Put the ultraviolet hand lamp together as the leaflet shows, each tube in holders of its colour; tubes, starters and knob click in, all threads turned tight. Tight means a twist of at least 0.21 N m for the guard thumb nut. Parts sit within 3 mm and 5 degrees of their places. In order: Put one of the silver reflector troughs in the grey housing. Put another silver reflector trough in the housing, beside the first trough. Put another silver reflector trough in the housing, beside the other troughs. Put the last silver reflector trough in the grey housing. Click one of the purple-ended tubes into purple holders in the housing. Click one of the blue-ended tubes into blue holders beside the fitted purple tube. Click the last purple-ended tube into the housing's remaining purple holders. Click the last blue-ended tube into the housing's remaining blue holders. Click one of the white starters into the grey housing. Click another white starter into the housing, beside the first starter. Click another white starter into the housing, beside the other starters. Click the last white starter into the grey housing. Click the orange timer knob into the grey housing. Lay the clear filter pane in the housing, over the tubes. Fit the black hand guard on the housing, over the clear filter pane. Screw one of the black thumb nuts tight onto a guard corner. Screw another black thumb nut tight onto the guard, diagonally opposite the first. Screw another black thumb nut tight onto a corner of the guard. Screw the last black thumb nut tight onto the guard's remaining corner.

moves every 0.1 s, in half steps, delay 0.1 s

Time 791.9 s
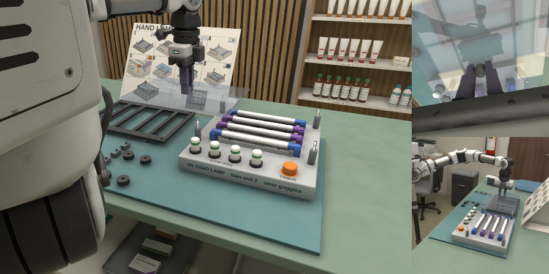C528 R488565429500600499538500592017e423511365

R601490454
R601492454
R602490456
R602490456
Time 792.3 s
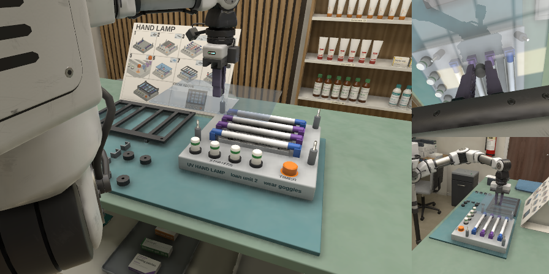C528 R509563420500600499538501592017e433509369

R599492455
R588504460
R574516467
R547530480
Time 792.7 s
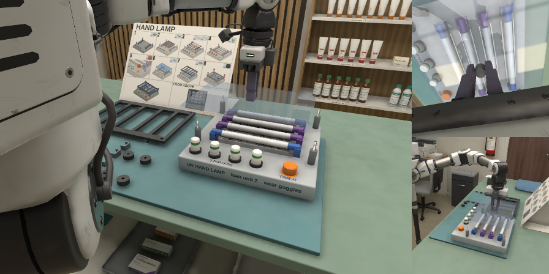C528 R529563412500600499539501592017e446508372

R522534491
R504524499
hold
hold
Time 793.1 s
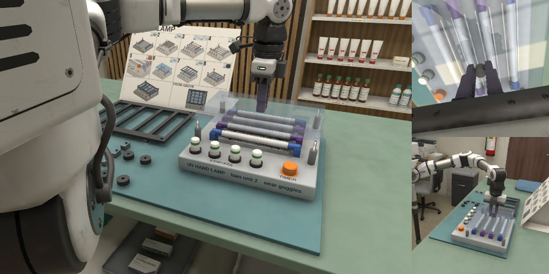C528 R533569410500600499539501592017e450511373

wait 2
R500500500
R499504498
R500508497
R500508500
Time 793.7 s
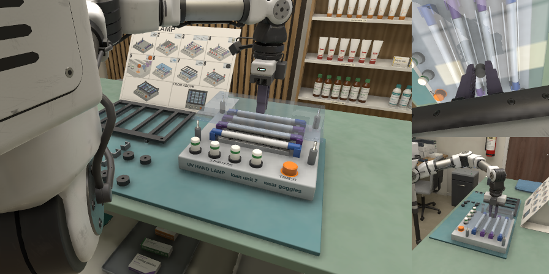C528 R533570409500600499539501592017e450511373

R500510500
R500512500
R500512500
R500512500
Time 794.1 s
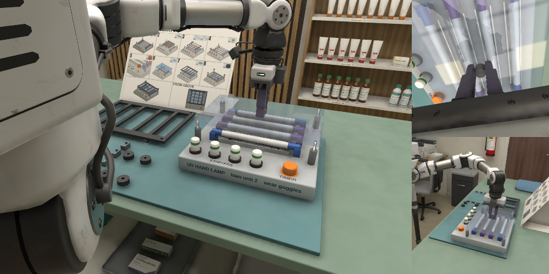C528 R533573409500600499539501592017e450512374

R500514500
R500514500
R500508500
R499502498
